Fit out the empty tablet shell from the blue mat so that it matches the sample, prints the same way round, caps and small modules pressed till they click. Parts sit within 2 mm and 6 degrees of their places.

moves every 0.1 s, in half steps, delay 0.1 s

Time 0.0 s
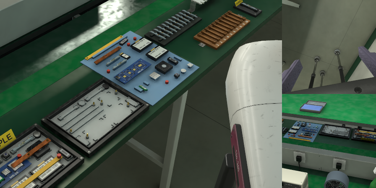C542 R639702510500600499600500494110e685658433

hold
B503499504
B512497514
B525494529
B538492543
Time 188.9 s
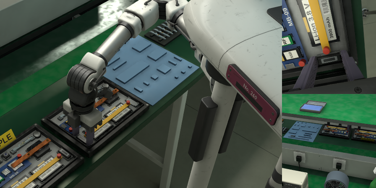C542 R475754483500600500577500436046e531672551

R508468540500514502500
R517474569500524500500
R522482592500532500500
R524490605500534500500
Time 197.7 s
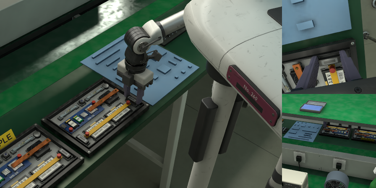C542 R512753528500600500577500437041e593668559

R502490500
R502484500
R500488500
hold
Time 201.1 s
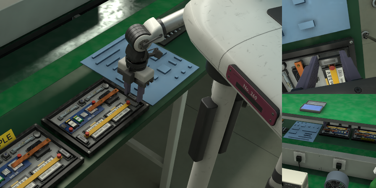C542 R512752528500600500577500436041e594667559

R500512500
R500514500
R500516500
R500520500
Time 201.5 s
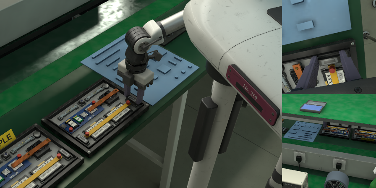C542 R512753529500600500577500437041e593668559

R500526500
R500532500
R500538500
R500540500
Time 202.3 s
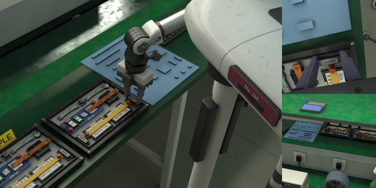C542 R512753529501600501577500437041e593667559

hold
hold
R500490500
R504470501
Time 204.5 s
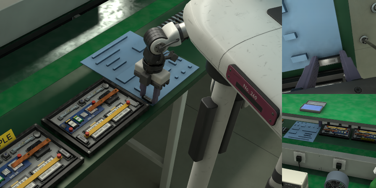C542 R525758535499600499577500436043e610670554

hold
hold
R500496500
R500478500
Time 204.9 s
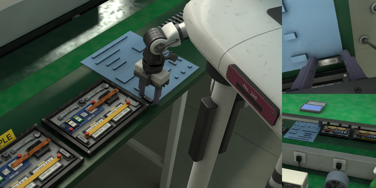C542 R525758535499600499577500436051e610669554

R500462500
R495466495
R492482490502500498500
R493494493
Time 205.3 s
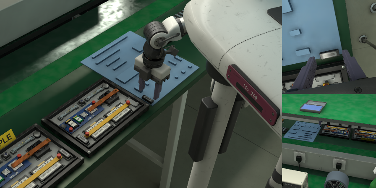C542 R524752534500600500577500436051e609666553

hold
hold
R500500500
R500502500
R500514500
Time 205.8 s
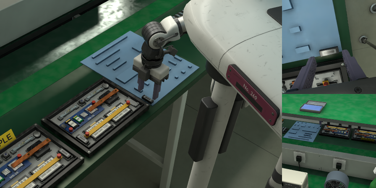C542 R524751534500600500577500436051e609665554

R500526500
R500528500
R500522500
R500516500
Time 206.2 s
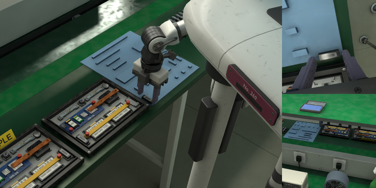C542 R524757534500600500577500436051e608668554

R500510500
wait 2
R500500500
hold
R500500500500500500460
R500500500500500500460
R500500500500500500460
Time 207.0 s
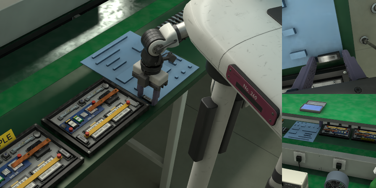C542 R524758533500600500577500436051e607669555

hold
R500500500500500500460
R500500500500500500490
R500496500500500500490
R500478500500500500490
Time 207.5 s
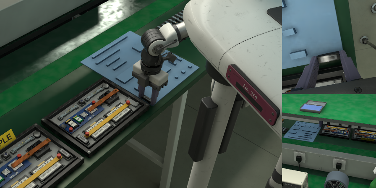C542 R524758533500600500577500436041e607669555

R498458498
R491450494
R480456490
R459476481
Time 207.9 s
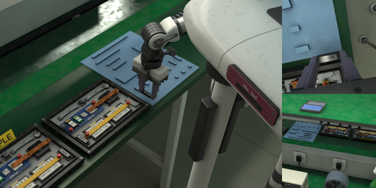C542 R523749533500600500577500436041e607664554

R444494474
R446508475
R461512482
R480510490
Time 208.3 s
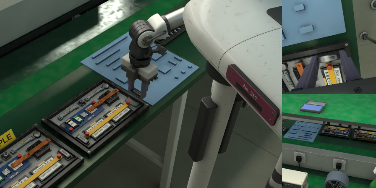C542 R513749528500600500577500436041e594665558

R493504496
hold
hold
R500510500
R500518500
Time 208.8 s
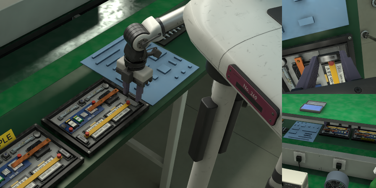C542 R511749527500600500577500436041e592666559

R500520500
R500516502
R500516500
R500516500
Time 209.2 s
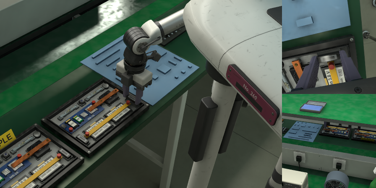C542 R511753527500600500577500436041e592668559

R500514500
R500516500
R500522500
R500528500
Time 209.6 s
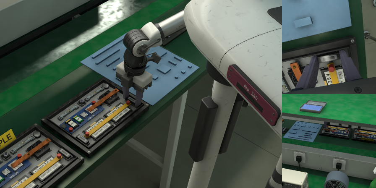C542 R511755527500600501577501436041e591668560

R500530500
R500524502
R500514502
R500502500
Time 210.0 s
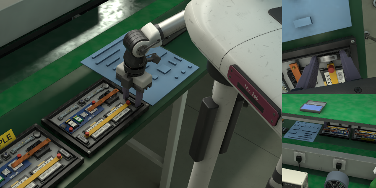C542 R511755527500600500577500437041e591668560

R500500500
hold
hold
R498500500500500500510
R498500500500500500505
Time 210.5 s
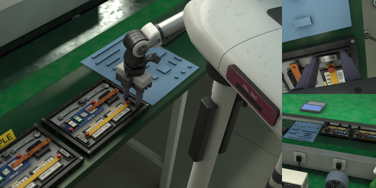C542 R511755527500600500577500436041e591668560

hold
hold
R500492500
R502478500
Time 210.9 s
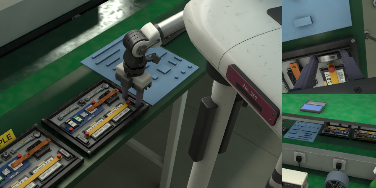C542 R511755527500600500577500436046e591668560

R498458498
R491438492
R491442492
R495470495
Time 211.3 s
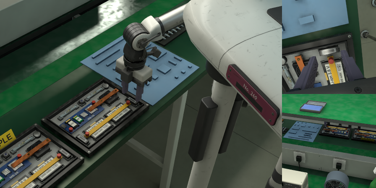C542 R510745526500600500577500436046e592662558

hold
hold
hold
R478466485500500500540
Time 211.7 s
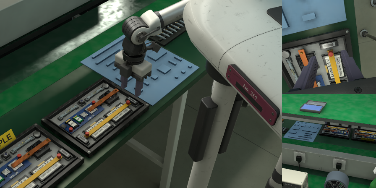C542 R509743526500600500577500436046e591662558

R457430469500500500540
R442420454500500500540
R437430448498500500540
R430440445498500500540
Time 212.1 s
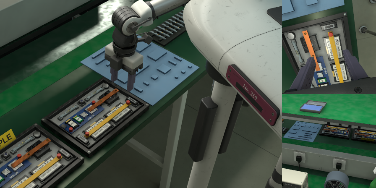C542 R499728518500600500577500436069e579654558

R424448442500500500540e403484495
R421456439500500502527e396514497
R421462439e396516491
R423472439e396500479
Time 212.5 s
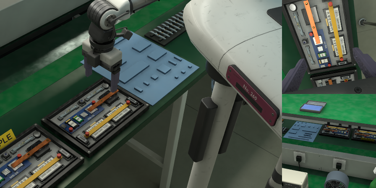C542 R482718505500600500577500436104e557654557

R424480440e404492472
R435492448e418494471
R449498461
R471500480
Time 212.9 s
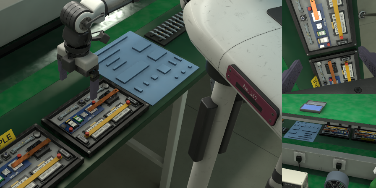C542 R469716494500600500577500436110e540653551

hold
hold
hold
hold
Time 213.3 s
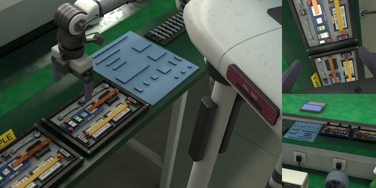C542 R467716493500600500577500436110e539653550

hold
hold
hold
hold
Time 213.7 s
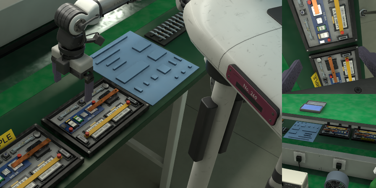C542 R468716493500600500577500436110e539653550

hold
hold
hold
hold
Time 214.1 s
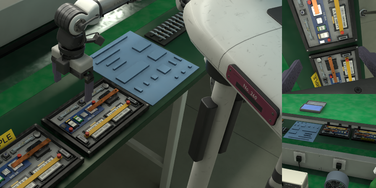C542 R468716493500600500577500436110e539653550

done
